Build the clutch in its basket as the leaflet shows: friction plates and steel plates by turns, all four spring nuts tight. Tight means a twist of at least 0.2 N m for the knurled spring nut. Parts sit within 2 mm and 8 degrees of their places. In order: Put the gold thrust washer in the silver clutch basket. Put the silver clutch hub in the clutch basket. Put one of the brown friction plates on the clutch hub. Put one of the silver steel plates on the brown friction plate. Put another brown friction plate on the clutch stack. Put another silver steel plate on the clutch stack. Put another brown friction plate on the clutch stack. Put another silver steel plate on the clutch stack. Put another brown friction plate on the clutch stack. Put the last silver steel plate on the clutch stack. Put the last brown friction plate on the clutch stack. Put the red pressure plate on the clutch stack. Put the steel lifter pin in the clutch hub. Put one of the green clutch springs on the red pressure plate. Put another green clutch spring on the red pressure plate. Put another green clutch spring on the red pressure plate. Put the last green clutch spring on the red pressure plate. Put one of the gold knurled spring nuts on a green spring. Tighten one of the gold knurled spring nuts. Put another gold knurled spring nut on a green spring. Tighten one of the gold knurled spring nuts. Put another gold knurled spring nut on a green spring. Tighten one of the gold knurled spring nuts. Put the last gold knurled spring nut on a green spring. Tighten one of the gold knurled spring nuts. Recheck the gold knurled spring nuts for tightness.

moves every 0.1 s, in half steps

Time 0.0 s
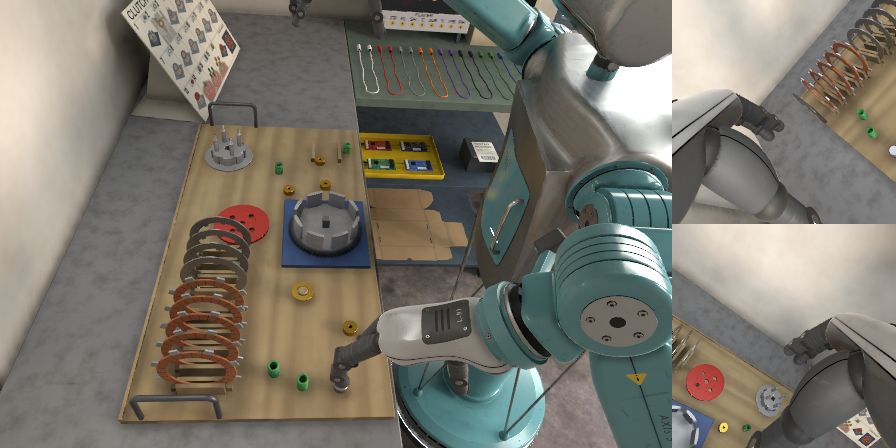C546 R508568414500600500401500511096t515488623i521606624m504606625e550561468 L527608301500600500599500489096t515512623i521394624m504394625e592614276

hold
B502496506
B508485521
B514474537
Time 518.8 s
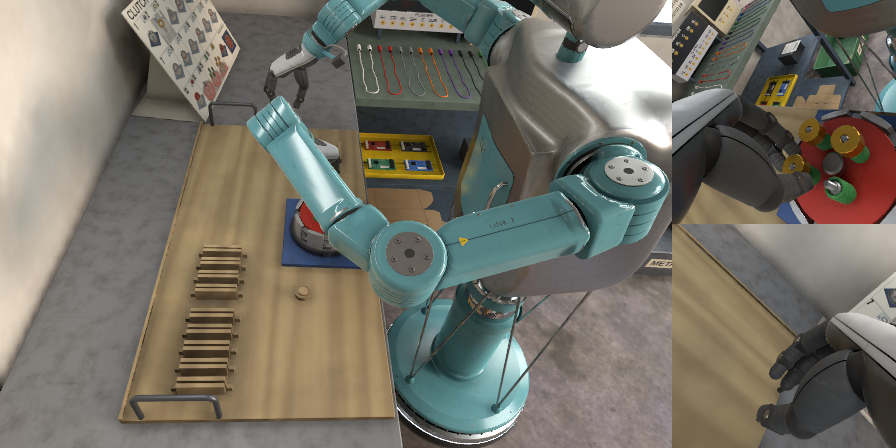C546 R485646485500600500400500496026t515526625i524568625m506567625e555590543 L505648413499600501444501417015t520469624i524438625m506440625e533613341

hold
hold
L500500500500500500500t495470487
hold
hold
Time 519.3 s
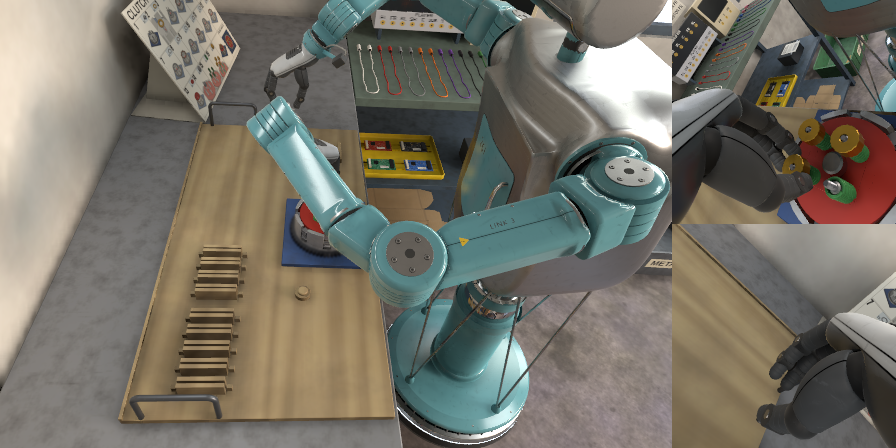C546 R485646484500600500400500496026t515526625i524568625m506567625e555590543 L505648413499600502444501417015t519469624i524437625m506440625e533613341

hold
Lt497472489i497516494
Lt497486496i499508498m500506498
Lt500501500i501500500m500499500
Li500499500
Lt500501500i500498500m500498500
Lt499501500i499498500m500498500
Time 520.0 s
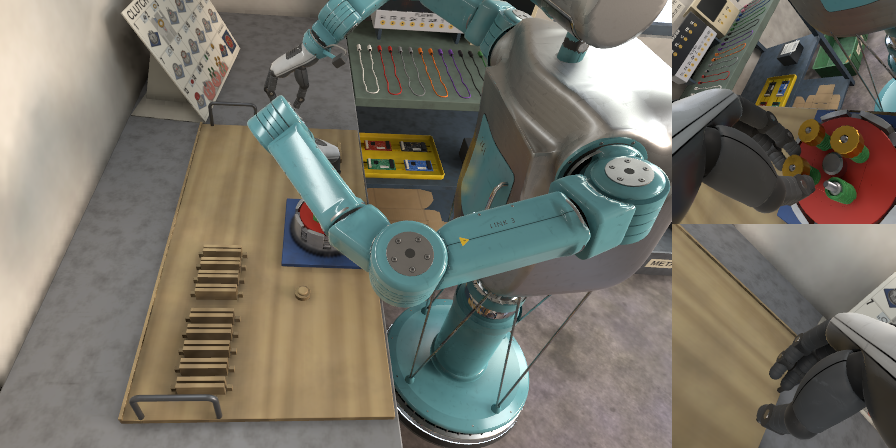C546 R485646485500600500400500496026t515526625i524568625m506567625e555590543 L505648413499600501444500417020t520472624i525435626m506438625e533613341

Lt499503500i500497500m500496500
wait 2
Lt498500500m500498500
Lt497499500
Li499500500
Lt498500500
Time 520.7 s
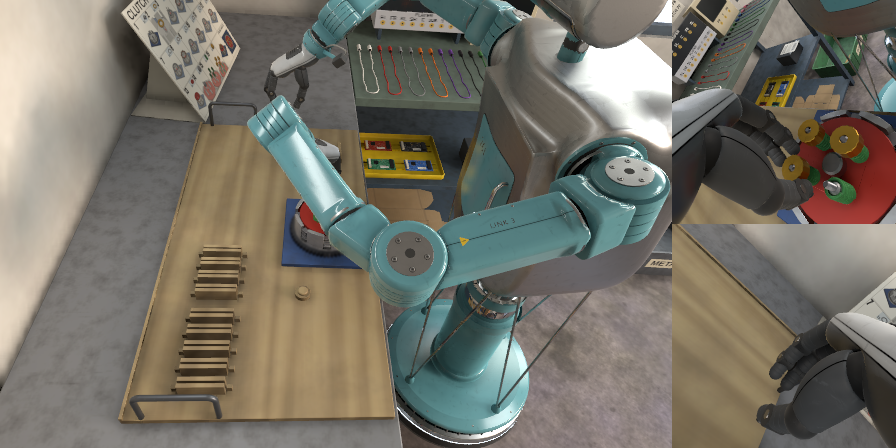C546 R485646485500600500400500496026t515526625i524568625m506567625e555590543 L505648413499600501444500417025t516474624i524433626m506433625e533613341

hold
Lt499500500
hold
L500500500498476501500
L502502499498436501500
L502502496500410500500
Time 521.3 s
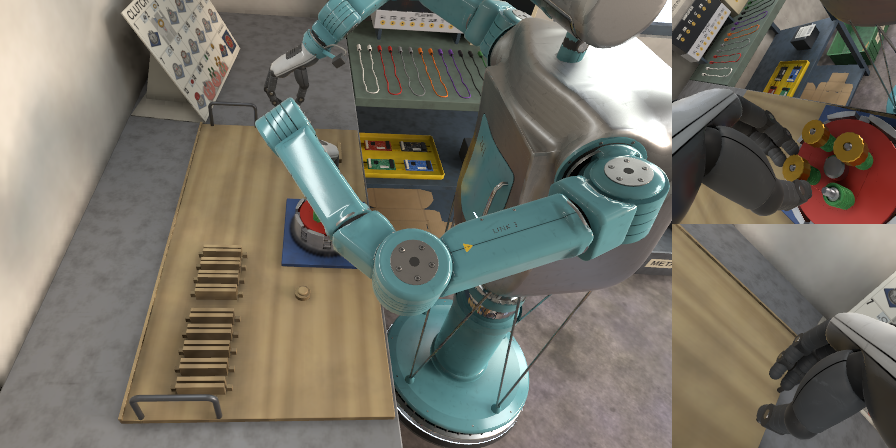C546 R485646485500600500400500496026t515526625i524568625m506567625e555590543 L505648413498600500463499407026t515474624i524433626m506433625e535614336

L502500499502404499500
L500500500504404499500
L501500502504404499500
L503498500504428499500e509488480
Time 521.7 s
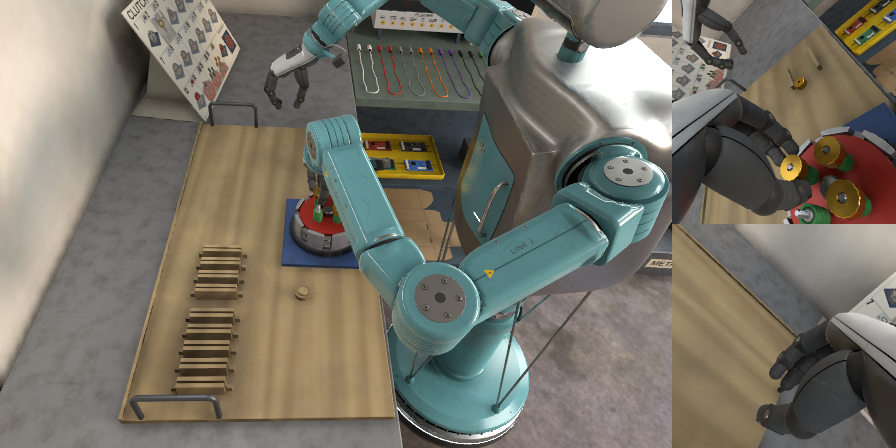C546 R485646485500600500400500496026t515526625i524568625m506567625e555590543 L505648412498600500532500405026t515474624i524433626m506433625e540614325

L500498500503466500500
hold
Lt500499500i500502500
Lt500495500i500506500m500504500
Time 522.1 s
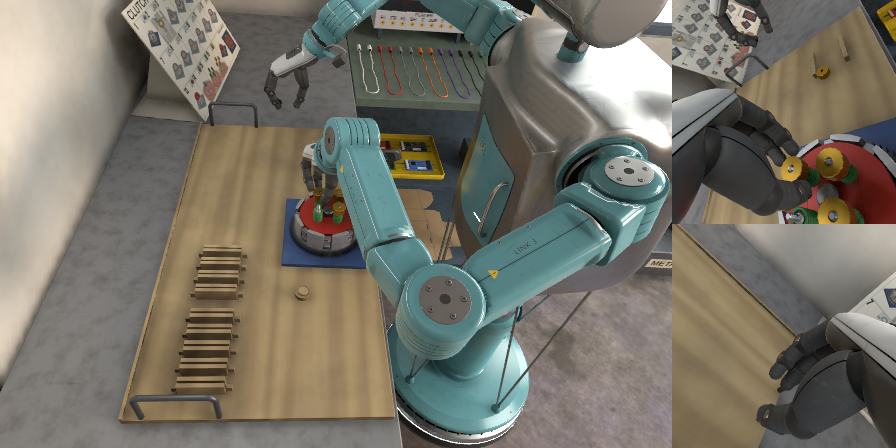C546 R485646485500600500400500496026t515526625i524568625m506567625e555590543 L505648412498600501546502411025t515473624i524433626m506433625e540613323

Li500506500
Lt499500500i500507499m500504500
Li500502499m500505500
Lt500491498i499505498m500502499
Lt502478494i498510497m500506497
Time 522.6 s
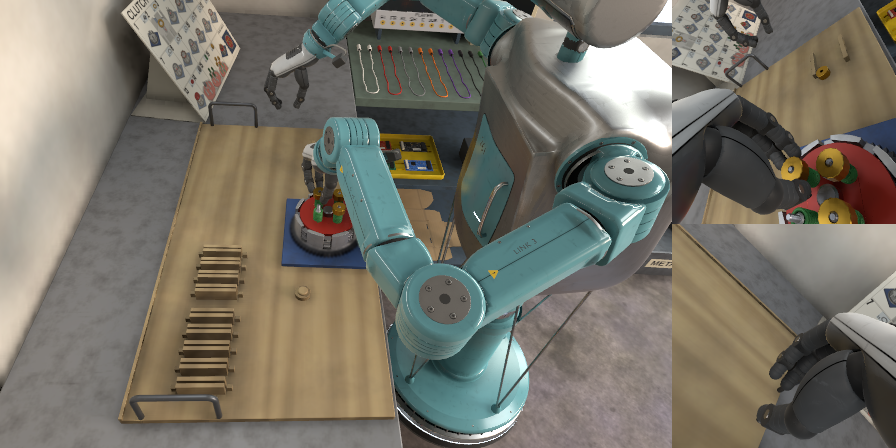C546 R485646485500600500400500496026t515526625i524568625m506567625e555590543 L505648413498600501546501411019t515473625i524438625m506438625e540613324

Lt503469488i498515495m499510494
Lt502476492i498513496m500509496
L500500500499524498500t502476491i498514495m500509496
L498500501497564500500t502473490i497515495m500511496
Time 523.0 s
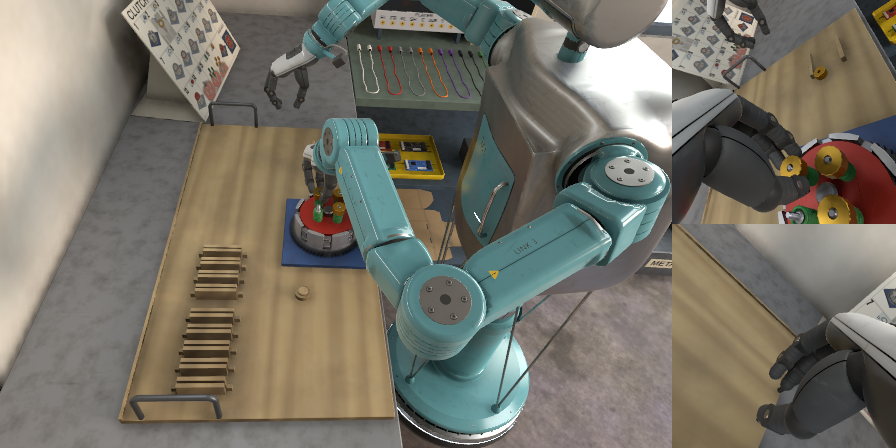C546 R485646484500600500400500496026t515526625i524568625m506567625e555590543 L505648412498600501544501410016t516469624i524438626m506438624e540613324

L498500501497590500500t503471488i497517494m499511495
L501500502500596500500t501475491i497515495m500509496
L501500502500598500500
L503500500498598501500t495473489i497518493m500509496
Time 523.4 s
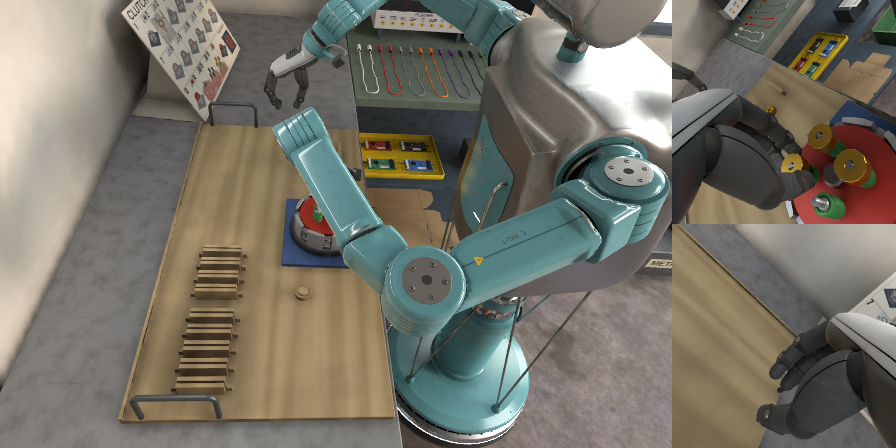C546 R485646485500600500400500496026t515526625i524568625m506567625e555590543 L505648412499600500474500403014t522468624i524437626m506440624e536614333

L503498500498574501500t495471487i496520492m500510495
L503498500500536500500t494471487
Lt493471487
hold
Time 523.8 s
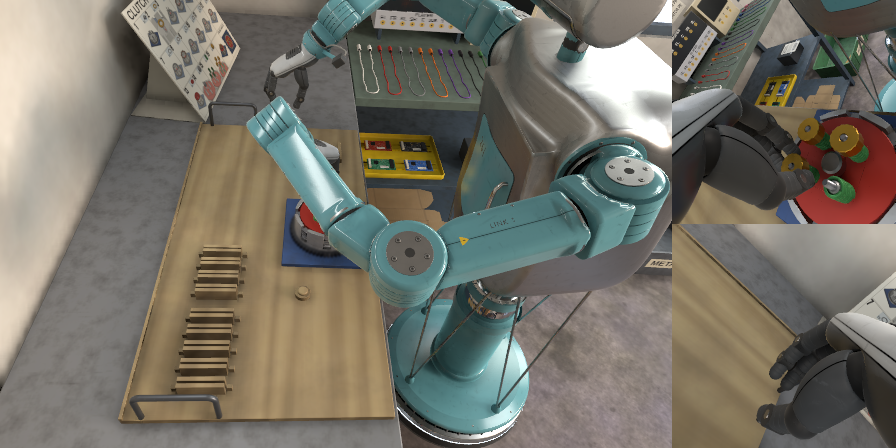C546 R485646484500600500400500496026t515526625i524568625m506567625e555590543 L505648413500600501444501417014t522468624i523437626m505441624e533613341

Lt495472489i498519493m500509496
Lt496486496i499509497m500504498
Lt500500499i499500500m500499500
Lt500501500i499499500
Lt499501500i500498500m500498500
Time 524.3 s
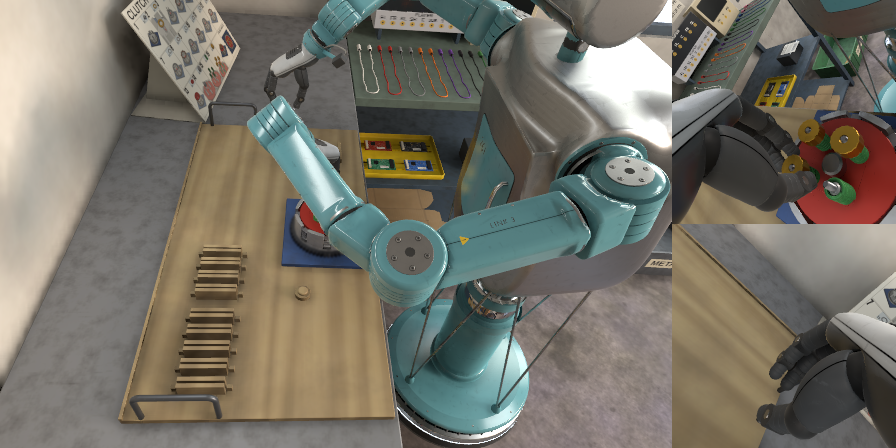C546 R485646485500600500400500496026t515526625i524568625m506567625e555590543 L505648413499600501444500417018t523471624i523435626m505440624e533613341

L502500499t499501500i500498500m500498500
Lt499502500i500497500m500497500
Li500497500m500496500
hold
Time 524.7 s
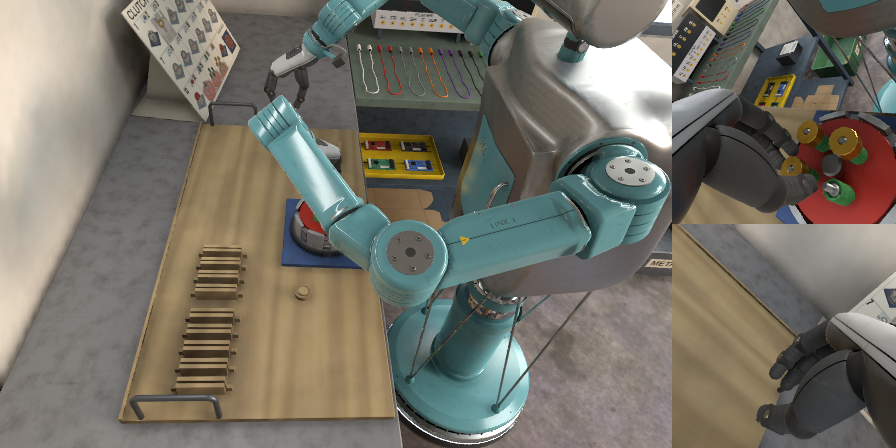C546 R485646485500600500400500496026t515526625i524568625m506567625e555590543 L505648412499600501444500417024t522472624i523432626m505435624e533613341

Lt499501500
Lt496501500i501500499m501499500
Lt495501500i501501499
Lt495501500m501499501
hold
